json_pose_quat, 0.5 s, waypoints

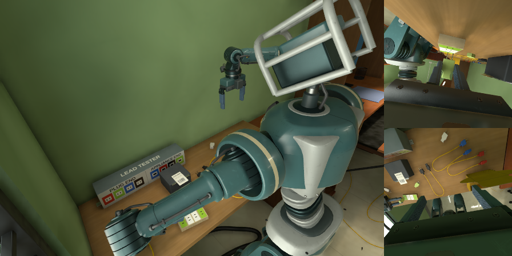R 407 -91 378, 0 0 -100, 0 -100 0, 110. L 275 331 67, -17 -90 -40, 98 -19 1, 27. Base. Camera -216 539 814, 71 -45 -54, -58 -81 -9
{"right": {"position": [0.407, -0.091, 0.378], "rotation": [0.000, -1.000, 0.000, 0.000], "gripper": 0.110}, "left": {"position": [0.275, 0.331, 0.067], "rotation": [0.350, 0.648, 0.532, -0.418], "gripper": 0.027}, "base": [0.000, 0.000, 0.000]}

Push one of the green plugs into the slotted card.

{"left": {"position": [0.271, 0.333, 0.058], "rotation": [0.353, 0.651, 0.532, -0.412], "gripper": 0.001}}
